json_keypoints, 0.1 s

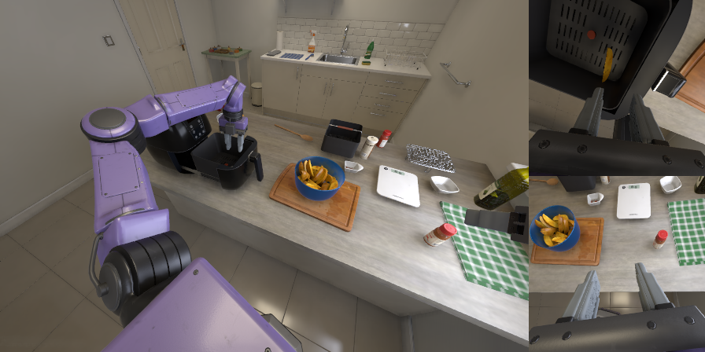R 480 -167 370, 60 24 -76, 37 -93 0, 50. L 490 501 217, -9 3 -100, 45 -89 -6, 38. Base. Head 38 46. Camera 113 50 644, 54 43 -72, 62 -78 0
{"right": {"points": [408.7, -195.9, 462.0, 467.3, -134.6, 370.3, 493.3, -199.5, 370.2]}, "left": {"points": [501.2, 497.6, 336.7, 503.0, 475.0, 215.4, 477.1, 526.4, 219.2]}, "base": [0.0, 0.0, 0.000], "head": [0.669, 0.803]}

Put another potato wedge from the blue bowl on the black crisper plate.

{"right": {"points": [408.9, -196.3, 461.9, 467.6, -134.9, 370.2, 493.6, -199.8, 370.0]}, "left": {"points": [508.2, 429.1, 346.8, 521.5, 424.0, 224.2, 497.9, 475.8, 233.1]}, "head": [0.668, 0.803]}
